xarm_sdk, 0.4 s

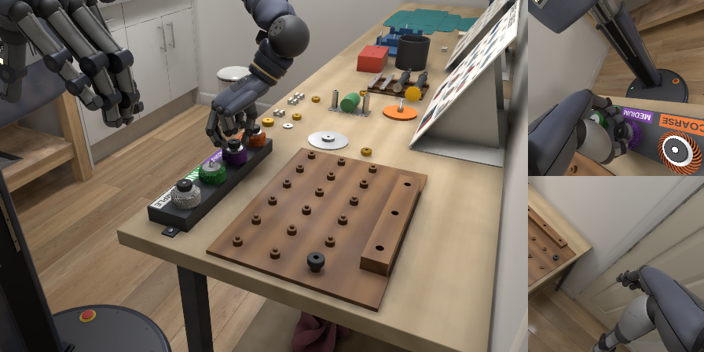R 440 -278 332, 0 0 -100, 100 0 0, 96, tips 15 -12 123, 21 106 124, 4 106 125, -13 107 122, -28 104 102. L 427 165 77, 0 1 -100, 85 53 0, 26, tips 14 -26 124, 24 -67 125, 7 -68 125, -10 -42 57, -22 -41 51. Base. Camera 703 -587 472, -24 83 -51, 96 27 -1
right.set_servo_cartesian([440.0, -277.5, 332.0, -180.0, 0.0, 90.0])
right.set_gripper_position(850)
right.move_thumb(14.9, -12.0, 123.1)
right.move_index(21.1, 105.7, 124.2)
right.move_middle(3.9, 106.3, 125.3)
right.move_ring(-12.5, 106.7, 121.6)
right.move_little(-28.1, 104.4, 102.2)
left.set_servo_cartesian([426.9, 165.1, 77.1, 179.7, -0.4, 122.3])
left.set_gripper_position(234)
left.move_thumb(14.4, -26.0, 124.0)
left.move_index(23.5, -66.8, 125.1)
left.move_middle(7.1, -67.9, 125.2)
left.move_ring(-9.9, -42.3, 56.8)
left.move_little(-21.9, -41.1, 51.5)
base.move(0.0, 0.0, 0.0)

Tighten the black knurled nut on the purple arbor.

right.set_servo_cartesian([439.7, -277.6, 331.3, -180.0, 0.0, 90.0])
left.set_servo_cartesian([426.7, 165.0, 76.5, 180.0, -0.1, 171.3])
left.set_gripper_position(240)
left.move_thumb(14.5, -25.7, 124.1)
left.move_index(23.6, -67.4, 125.1)
left.move_middle(6.9, -67.9, 125.3)
left.move_ring(-9.9, -40.0, 63.6)
left.move_little(-21.6, -39.4, 56.2)
